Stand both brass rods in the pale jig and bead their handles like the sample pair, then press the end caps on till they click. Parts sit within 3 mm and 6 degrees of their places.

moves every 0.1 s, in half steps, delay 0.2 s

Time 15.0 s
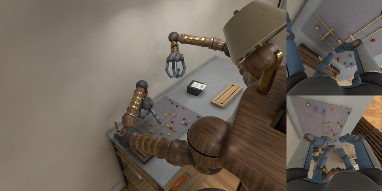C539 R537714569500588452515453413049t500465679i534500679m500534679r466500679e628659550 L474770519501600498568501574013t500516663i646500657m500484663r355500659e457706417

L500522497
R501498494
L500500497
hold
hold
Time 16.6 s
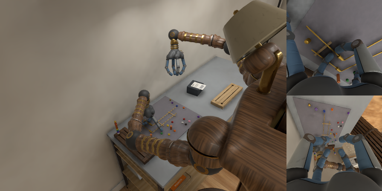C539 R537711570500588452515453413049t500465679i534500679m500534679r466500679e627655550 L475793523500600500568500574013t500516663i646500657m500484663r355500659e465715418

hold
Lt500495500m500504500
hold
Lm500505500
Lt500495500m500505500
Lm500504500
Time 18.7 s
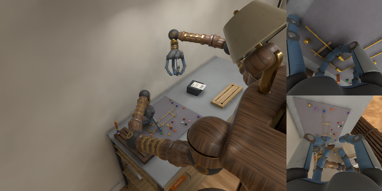C539 R537711570500588452515453413049t500465679i534500679m500534679r466500679e627655550 L475791523498600499568502574000t500508662i631500669m500492662r365500666e465715418

L509444495510502531500e487476503
L512446496512502531500e491480505
L513454497514504533500e494482505
L513458497514504533500e496482508
L516460495515504531500e498486507
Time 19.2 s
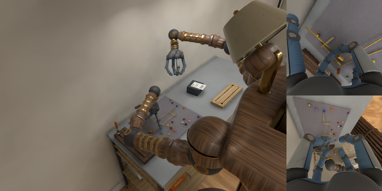C539 R537711570500588452515453413049t500465679i534500679m500534679r466500679e627655550 L477778523471596508567514573000t500507662i633500668m500492662r367500668e462710419

L518462493515506531500e498486507
L519464492517506530500e502496506
L521466491517506530500e511514504
R491498489 L522468492517506530500e518530500
R478498479 L524472491518506532500e521534501
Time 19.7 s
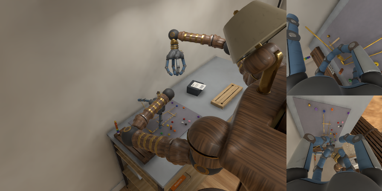C539 R537711570500588452515453413049t500465679i534500679m500534679r466500679e627655550 L480767523445580524565522573000t500507662i633500668m500492662r367500668e460707419

R458500462 L522472490518506532500e521532501
R439502447501500502500 L524474488518508532500e520532499
R427502438 L524476488518508532500e522534498
R420502433501502502500 L526480487517506530500e522534498
R419502432 L527482486517506530500e522534495
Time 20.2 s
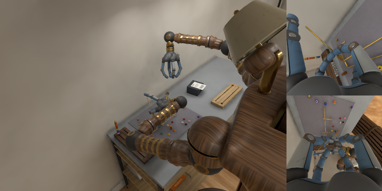C539 R526712562500588453515453413049t500465679i534500679m500534679r466500679e622656549 L486758521428556541562528573000t500507662i633500668m500492662r367500668e464715418

R420502433501500504500 L527486486517508530500e519534492
R422504432 L523488487516506526500e516528492
R426508431 L517492489512504518500e514524491
R438520437501502502500 L511496494506502511500e509514495
R459536446
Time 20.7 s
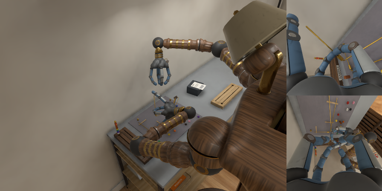C539 R503713544498588453516454413049t500465679i534500679m500534679r466500679e607657548 L492753519420529552559532574000t500507662i633500668m500492662r367500668e469724416

R479542458
R493538472
R499524483
hold
R501500494
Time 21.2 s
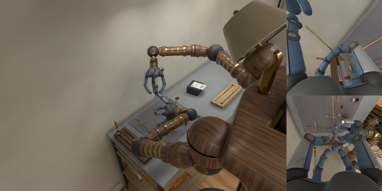C539 R495723533498589454515454412050t500465679i534500679m500535679r466500679e600662546 L493753518419526553559533574000t500507662i633500668m500492662r367500668e470726415

hold
hold
hold
R501514489501498502500t500505500i495500500m500495500r505500500
R500530482e496516498
R500540477500496500500t500505500i495500500r505500500e495520497
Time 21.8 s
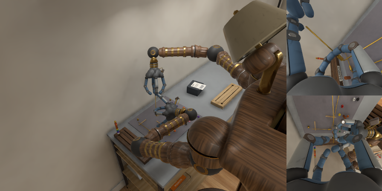C539 R495724532497589454515455412050t500466679i534500679m500535679r466500679e600663547 L493753518419526553559533574000t500507662i633500668m500492662r367500668e470726415

R498544476500496503500t500505500i495500500m501495500r505500500e490526498
R497540477t500505500i495500500m500495500r505500500
R499528483501498502500t500505500i495500500m500495500r505500500
R500516487t500505500i495500500m500495500r505500500
Rt500505500i495500500m500495500r505500500
